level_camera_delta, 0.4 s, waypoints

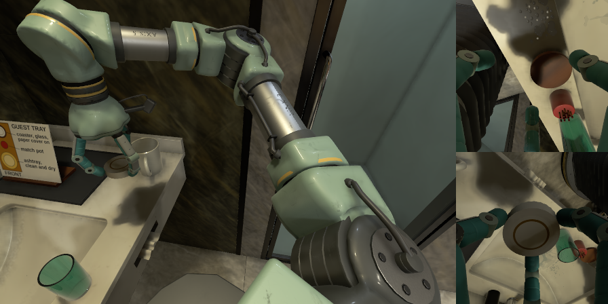R -231 287 323, 0 100 0, -2 0 -100, 59, tips 0 -38 146, 32 19 146, -32 19 146. L -335 417 -28, 0 100 0, -100 0 3, 86, tips 0 51 147, 44 -26 147, -44 -25 147. Base. Head -48 38. Camera 502, 0 62 79, 100 0 0

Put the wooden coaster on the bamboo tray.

R500500501500500500485t500504499i494498499m505498499 L500500500500500500499t500500500i500500500m500500500 B501536412
